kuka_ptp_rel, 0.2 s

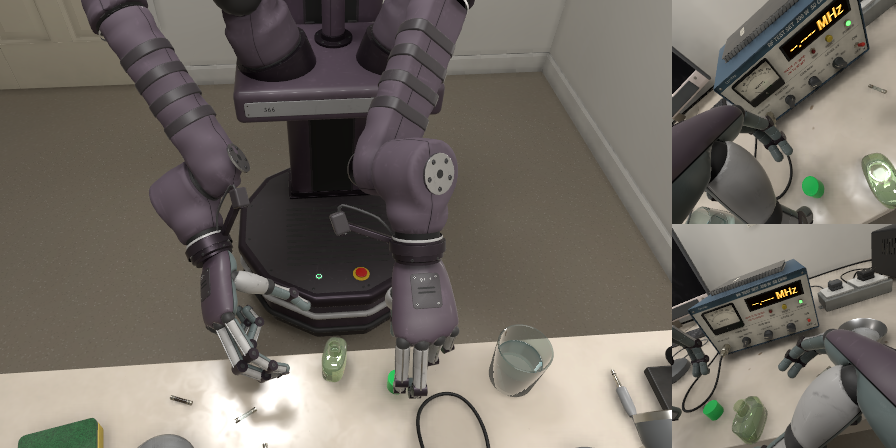R joints 23 47 28 100 -12 -15 29, 747 -115 67, 28 76 -58, 94 -34 0, 89, tips 15 -10 140, 24 94 141, 6 94 141, -9 33 70, -22 32 63. L joints -20 58 -4 73 -56 28 58, 797 30 82, -1 0 -100, -100 0 1, 61, tips 15 -4 140, 23 -80 141, 7 -80 140, -9 -32 70, -22 -32 63. Torso joints 444. Camera 1140 -81 716, -68 5 -74, 7 100 0

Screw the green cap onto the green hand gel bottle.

R: PTP_REL {A1 0.13, A2 0.06, A3 0.15, A4 0.12, A5 0.11, A6 -0.30, A7 0.14}
R: GRIP(89.1)
L: GRIP(61.8)
